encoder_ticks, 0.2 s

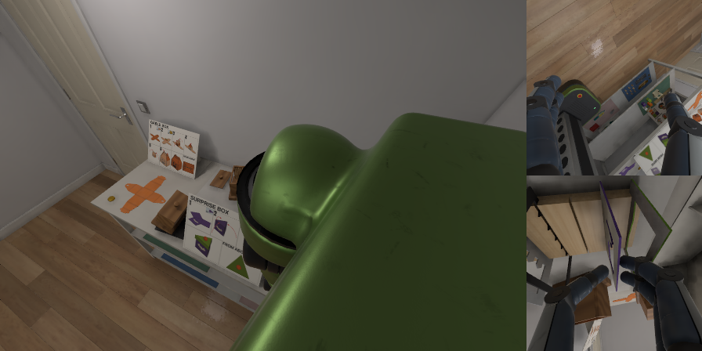R joints 81 3 90 25 -58 -168, 265 -654 965, 53 15 -84, -7 99 14, 13, tips 0 -16 145, 12 15 146, -12 15 146. L joints 72 20 72 70 -110 87, 370 592 1026, 38 -33 -86, 70 -51 50, 126, tips 0 75 145, 12 -74 147, -12 -74 147. Torso joints 808. Base. Head -67 46. Camera 64 -73 1816, 28 -64 -72, -92 -40 0
2972,2086,3075,2336,1389,139,13,0,-16,145,12,15,146,-12,15,146,2869,2272,2868,2841,798,3036,126,0,75,145,12,-74,147,-12,-74,147,808,0,0,2048,1291,2570

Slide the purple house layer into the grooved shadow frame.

2972,2085,3076,2336,1390,139,6,0,-12,145,12,11,146,-12,11,146,2869,2272,2868,2841,798,3036,126,0,75,145,12,-74,147,-12,-74,147,808,0,0,2048,1291,2570
